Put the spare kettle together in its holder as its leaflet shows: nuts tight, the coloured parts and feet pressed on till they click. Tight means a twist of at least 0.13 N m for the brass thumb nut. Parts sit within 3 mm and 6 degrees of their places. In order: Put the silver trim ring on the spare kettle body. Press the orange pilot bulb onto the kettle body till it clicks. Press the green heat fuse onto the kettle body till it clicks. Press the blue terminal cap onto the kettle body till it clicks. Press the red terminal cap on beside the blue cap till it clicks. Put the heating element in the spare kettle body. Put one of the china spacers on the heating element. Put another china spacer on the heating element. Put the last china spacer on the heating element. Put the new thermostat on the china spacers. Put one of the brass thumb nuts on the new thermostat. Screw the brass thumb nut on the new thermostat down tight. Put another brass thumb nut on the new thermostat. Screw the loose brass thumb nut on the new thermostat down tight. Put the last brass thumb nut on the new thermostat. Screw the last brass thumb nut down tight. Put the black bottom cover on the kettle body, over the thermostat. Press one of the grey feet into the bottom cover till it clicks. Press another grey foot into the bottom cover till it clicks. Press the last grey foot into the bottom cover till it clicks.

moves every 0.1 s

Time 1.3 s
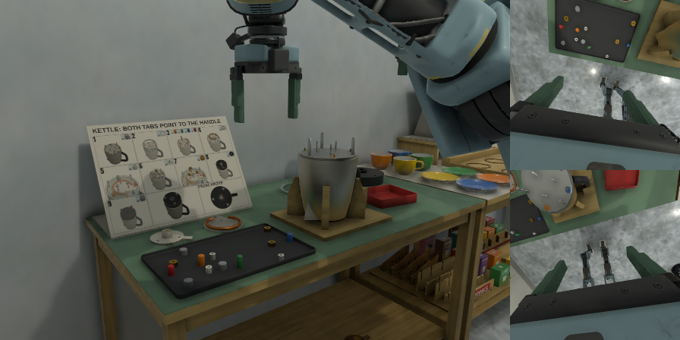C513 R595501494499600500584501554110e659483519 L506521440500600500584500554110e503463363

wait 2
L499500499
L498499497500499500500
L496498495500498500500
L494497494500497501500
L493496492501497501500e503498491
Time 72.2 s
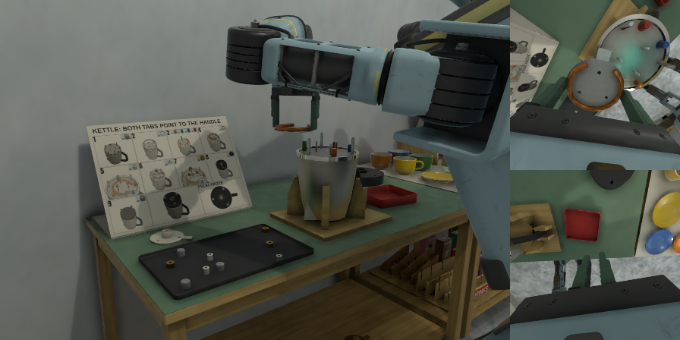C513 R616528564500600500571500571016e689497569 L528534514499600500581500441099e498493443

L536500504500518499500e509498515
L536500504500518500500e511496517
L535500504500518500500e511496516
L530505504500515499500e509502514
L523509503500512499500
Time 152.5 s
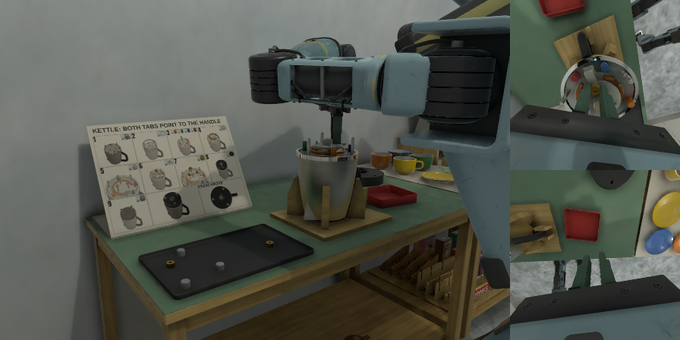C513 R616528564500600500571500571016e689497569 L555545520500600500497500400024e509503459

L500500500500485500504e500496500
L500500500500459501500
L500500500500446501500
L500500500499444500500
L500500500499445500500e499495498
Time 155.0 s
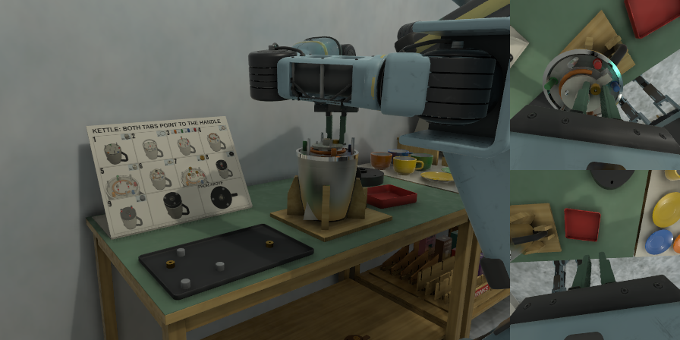C513 R616528563500600500571500571016e689497569 L555546520501600501595500468021e508502458

L500500500500498500500e501496501
hold
hold
L500500500500523500491
L500500500500546500500
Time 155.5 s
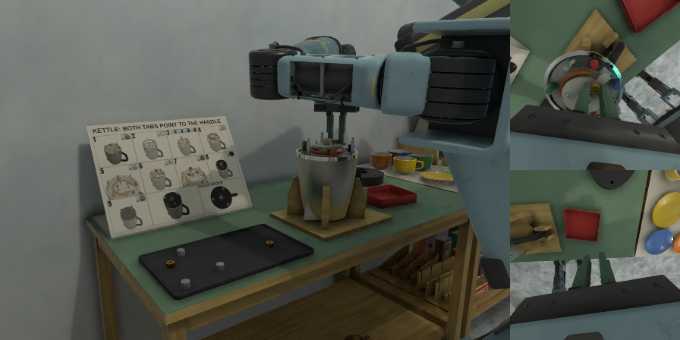C513 R616528563500600500571500571016e689497569 L555545520500600500585500447017e508501458

L500500500500555500500
L500500500501556499500e499500499
L499500500501555499493
L499500500501552500504
L500500500500537500500
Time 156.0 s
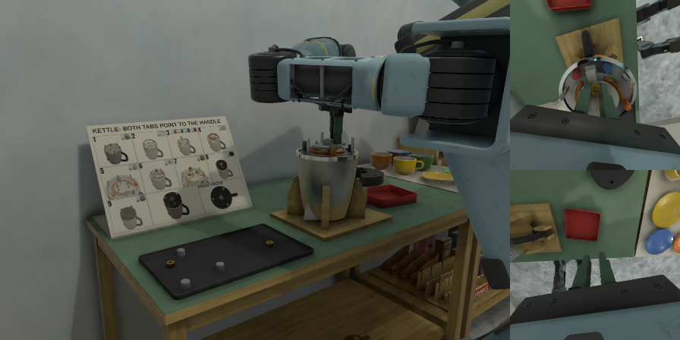C513 R616528564500600500571500571016e689497569 L555545520500600500503500400017e508502458

L500500500500516500515
L500500500500485500504
L500500500500458501500e499495498
L500500500500446501500
L500500500499444500500
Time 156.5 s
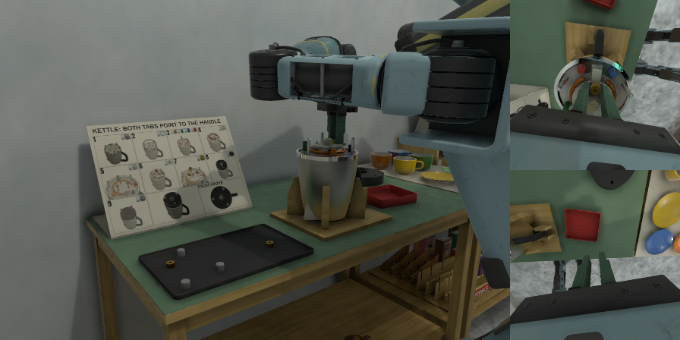C513 R616528564500600500571500571016e689497569 L555545520500600501545501411021e508501458

L500501499499445500500
L500500500499448500500e500497500
L500500500500463500500
L500500500500484500491
L500499500500516500500
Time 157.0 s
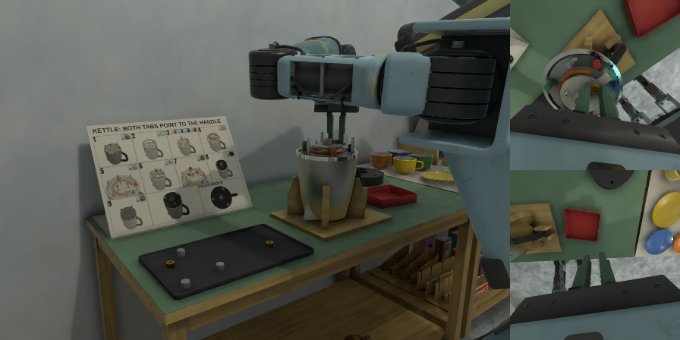C513 R616528563500600500571500571016e689497569 L555546520500600500592500462016e508501458

L500500500500542500500
L500500500501554500500e500501500
L500500500501556499495
L500500500500555499500
L500500500500551500500
